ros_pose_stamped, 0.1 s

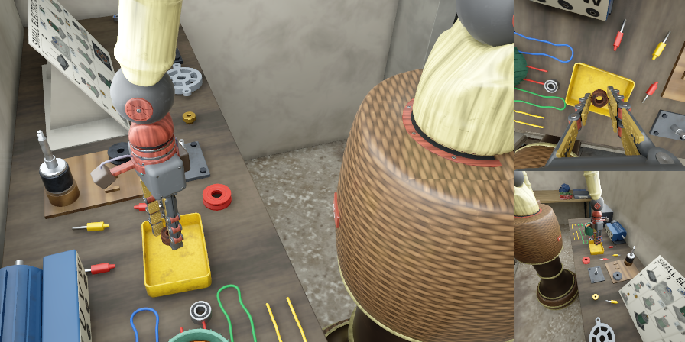R 485 34 80, 0 0 -100, 59 -81 1, 33. Camera 309 561 699, 4 -74 -67, -100 -4 -1
pose: {position: {x: 0.4848, y: 0.0339, z: 0.0802}, orientation: {x: 0.951, y: 0.308, z: 0.001, w: 0.003}}
gripper: {position: 0.0332}

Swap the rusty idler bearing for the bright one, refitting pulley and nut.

pose: {position: {x: 0.4824, y: 0.0347, z: 0.0698}, orientation: {x: 0.951, y: 0.308, z: 0.006, w: 0.000}}
gripper: {position: 0.0236}
